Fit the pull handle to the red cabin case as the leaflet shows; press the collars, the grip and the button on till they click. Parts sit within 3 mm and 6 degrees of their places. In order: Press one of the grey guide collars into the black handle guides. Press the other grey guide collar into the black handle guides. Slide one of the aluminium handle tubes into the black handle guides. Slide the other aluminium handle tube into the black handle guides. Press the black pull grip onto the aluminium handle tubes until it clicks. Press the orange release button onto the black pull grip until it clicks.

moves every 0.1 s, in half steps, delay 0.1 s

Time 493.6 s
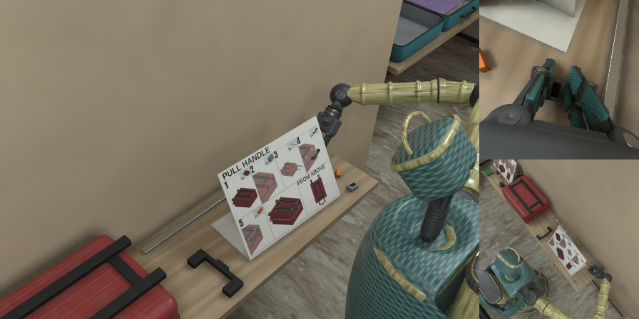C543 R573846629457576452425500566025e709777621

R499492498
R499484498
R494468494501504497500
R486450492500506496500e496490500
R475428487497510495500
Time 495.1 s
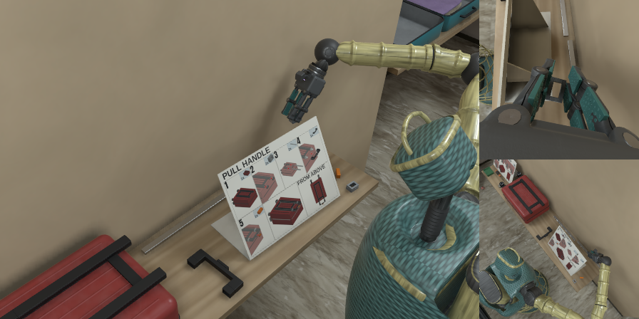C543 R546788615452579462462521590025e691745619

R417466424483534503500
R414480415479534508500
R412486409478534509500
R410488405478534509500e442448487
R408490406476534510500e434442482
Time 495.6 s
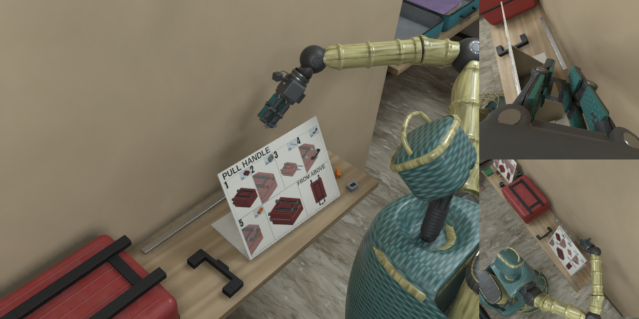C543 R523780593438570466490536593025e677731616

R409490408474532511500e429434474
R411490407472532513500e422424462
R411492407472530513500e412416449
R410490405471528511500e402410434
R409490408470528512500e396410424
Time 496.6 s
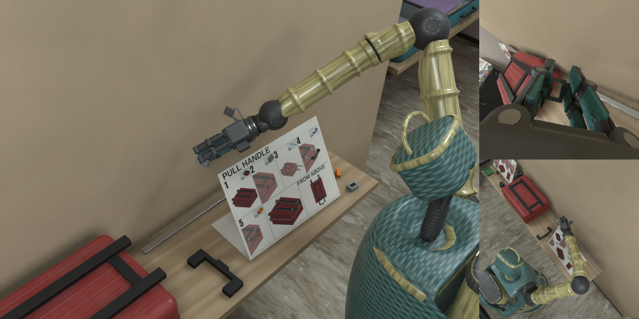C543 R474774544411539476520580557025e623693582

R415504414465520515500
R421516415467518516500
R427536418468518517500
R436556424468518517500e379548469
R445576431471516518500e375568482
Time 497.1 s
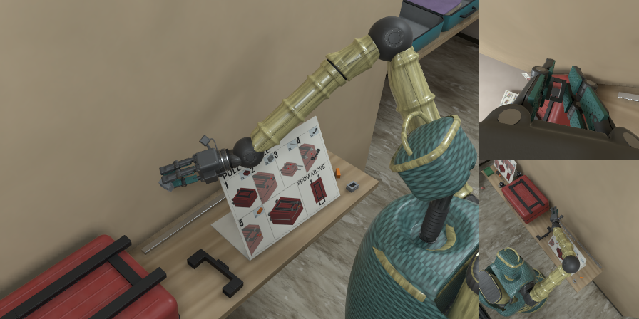C543 R454777523404522482516594529025e599694570

R452586435474514519500e376586490
R458586441476512518500e384594492
R463578448481510514500e400592492
R470558455488506510500e424574491
R474540467491504508500e446554489
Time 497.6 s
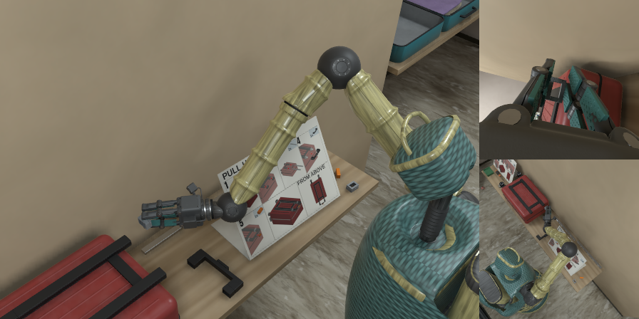C543 R440800505400503491503600503025e565719566

R483524480
R491514489
hold
hold
R500500500
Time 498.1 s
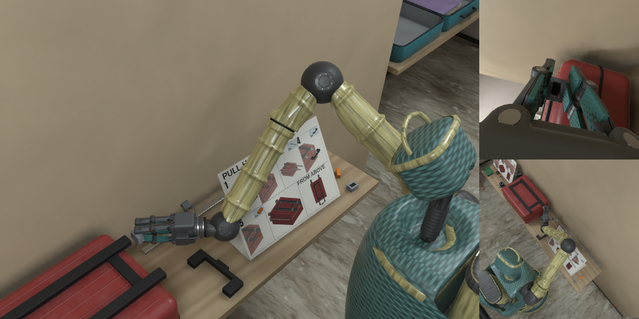C543 R437804501400500493500600500025e561723564

hold
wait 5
R497498499502502496500
R492498498506504494500
R489496493506506494500
R489496493506506494500
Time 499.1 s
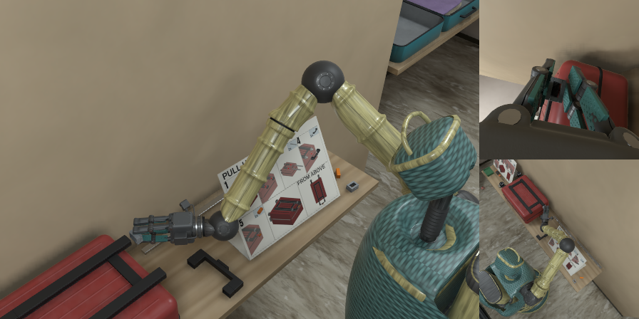C543 R435804500400504495503600503025e560721560

R491496496
R494498494
R494502494
R495502496
R496502498
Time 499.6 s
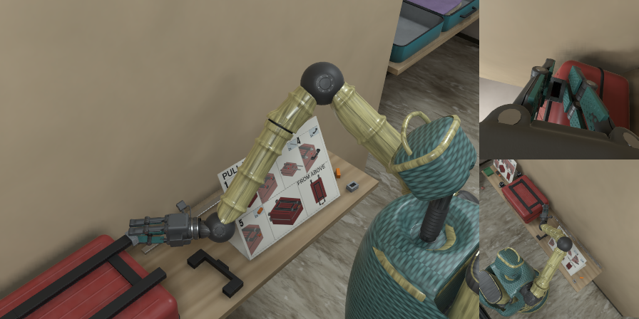C543 R433804499400505497505600505025e559719557

R497504502
R494504501
R494506501
R494506501498498501500
R497506499495496503500
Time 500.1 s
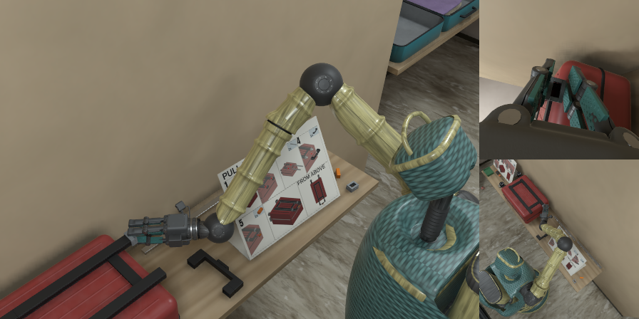C543 R433804499400503496503600504025e559722559

hold
hold
hold
R491502494498498501500
R487502487497496502500
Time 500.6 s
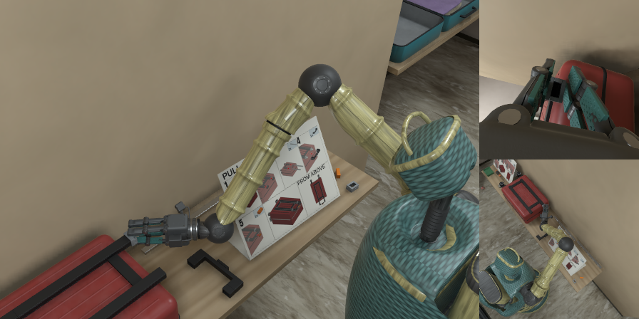C543 R432804499400501494501600501025e558724561

R485502488
R490502492
R490506495
R486508492
R486510492
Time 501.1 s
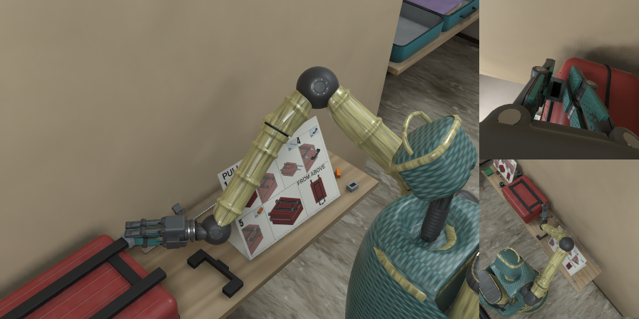C543 R431804497400500492500600500025e557726561

R483512492
hold
hold
R483512492
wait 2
R490506495
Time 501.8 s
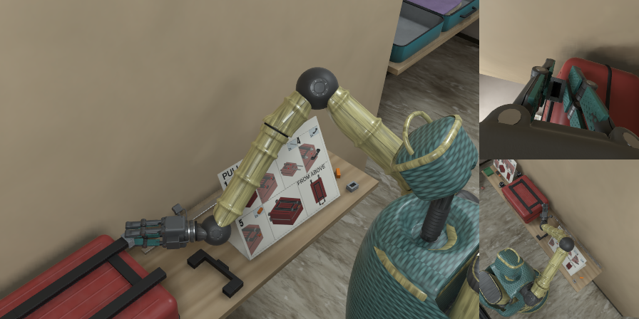C543 R431804497400499492499600500025e556727561

R497502499
R503500501
R507500503
R507500503
R505500504
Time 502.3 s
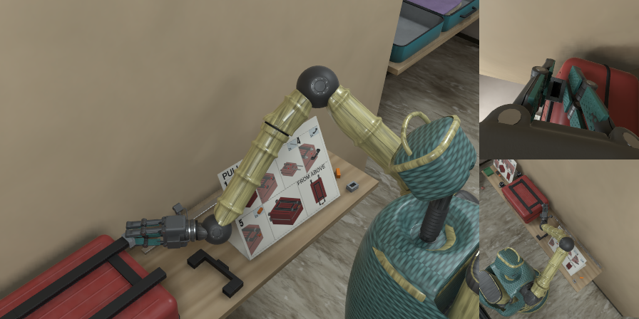C543 R431804498400501493501600500025e558725561

R503500501
hold
R501500497
R497500495
R493500493
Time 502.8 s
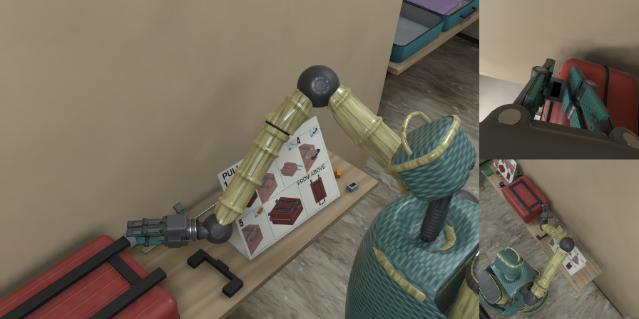C543 R432804498400501493501600500025e558725562

R490502492
R491502494
R490506495
R486512492
R483516492
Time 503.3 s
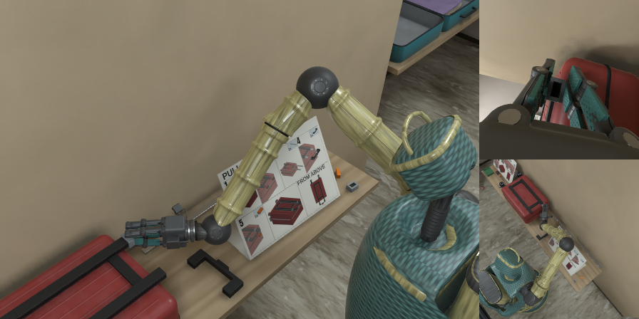C543 R431804497400500493500600500025e557726561

R482516490
R482518490
hold
hold
R489508493
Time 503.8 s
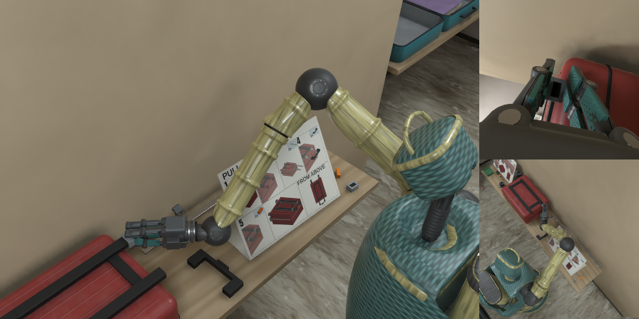C543 R431804497400498492498600499025e556728562

R497502499e505482490
R504500502e507484493
R507500503e504492500
R507500503e504498502
R506500501e502498503
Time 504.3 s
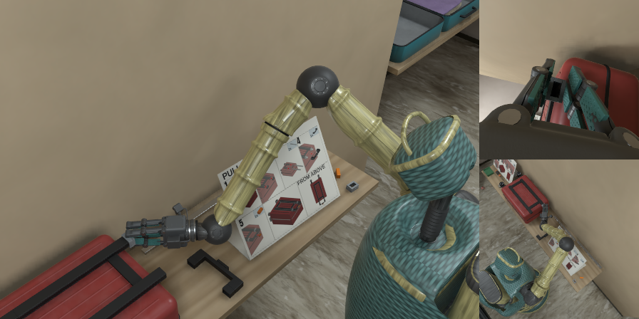C543 R431804498400501493501600500025e557725561

Re501500502
R503500501
R502500499
R497500495
R493500493
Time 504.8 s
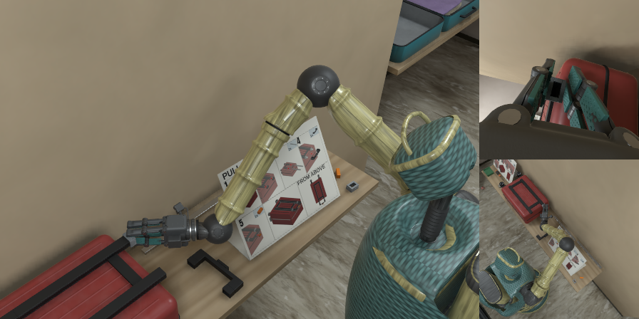C543 R431804498400501493501600500025e558725561

R491502494
R491502494
R486506492
R482510490
R479512489
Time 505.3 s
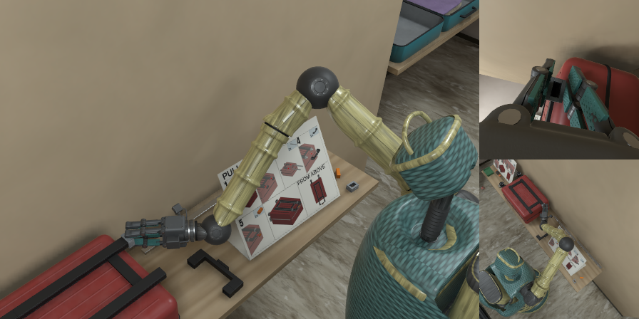C543 R431804497400500492500600500025e557726561

R476514489
R477514486501500497500
hold
R478514488
hold
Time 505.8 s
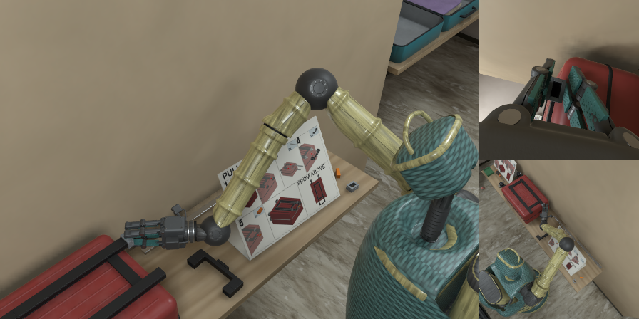C543 R430804497400499492499600499025e556727561

hold
R481514488
R482514490
R490508495
R496502498
R503500501
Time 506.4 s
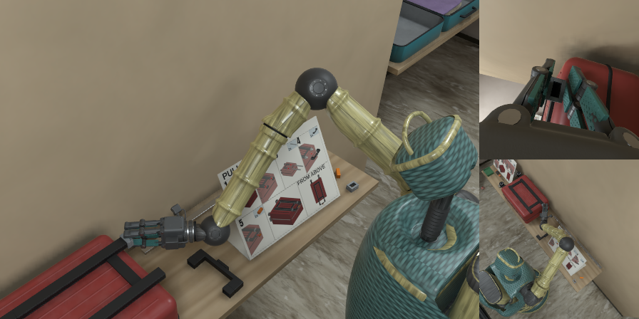C543 R430804497400500492500600500025e556726561

R508500502
R509500504
hold
R509500504
hold
hold
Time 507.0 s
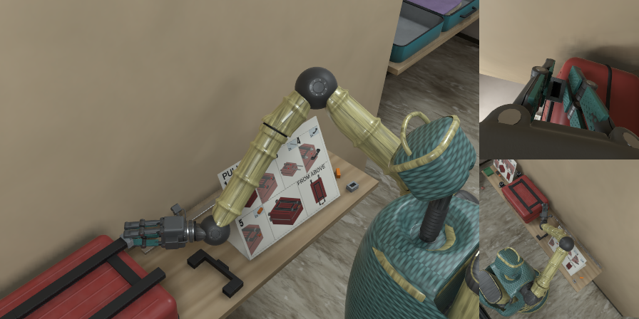C543 R430804497400500492500600500025e557726561

R505500504
R504500502500500500521
R503500501
hold
hold
hold
